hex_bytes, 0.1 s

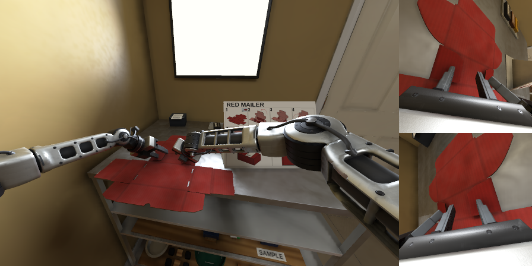R -77 358 510, -29 69 66, 85 50 -14, 50. L -183 358 527, 49 69 54, 86 -50 -14, 50. Base. Camera 1256, 0 43 90, 100 0 0

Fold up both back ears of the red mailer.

8008008008008008008C78008008008008008008C3800800800
